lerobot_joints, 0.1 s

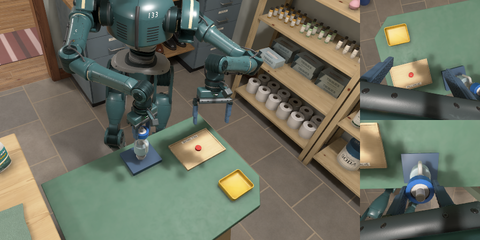R joints 83 0 -87 67 -98 90 -162, 495 62 177, 1 0 -100, 75 -66 0, 52. L joints 64 57 -47 110 -115 101 51, 499 313 284, 37 7 -93, 18 -98 0, 110. Torso joints 448. Base. Camera 1240 127 1038, -69 7 -72, -2 99 11
{"right_j1.pos": 83.2, "right_j2.pos": -0.4, "right_j3.pos": -87.0, "right_j4.pos": 66.6, "right_j5.pos": -97.6, "right_j6.pos": 89.8, "right_j7.pos": -161.5, "right_grip.pos": 48, "left_j1.pos": 64.1, "left_j2.pos": 57.5, "left_j3.pos": -46.8, "left_j4.pos": 109.9, "left_j5.pos": -115.0, "left_j6.pos": 100.9, "left_j7.pos": 50.5, "left_grip.pos": 100, "t1.pos": 448.0, "forward.pos": 0.0, "left.pos": 0.0, "turn_left.pos": 0.0}

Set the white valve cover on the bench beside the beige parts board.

{"right_j1.pos": 84.3, "right_j2.pos": -0.4, "right_j3.pos": -86.3, "right_j4.pos": 66.9, "right_j5.pos": -96.9, "right_j6.pos": 90.9, "right_j7.pos": -161.2, "right_grip.pos": 39, "left_j1.pos": 64.1, "left_j2.pos": 57.5, "left_j3.pos": -46.8, "left_j4.pos": 110.0, "left_j5.pos": -115.0, "left_j6.pos": 100.9, "left_j7.pos": 50.6, "left_grip.pos": 100, "t1.pos": 448.0, "forward.pos": 0.0, "left.pos": -0.1, "turn_left.pos": 0.0}
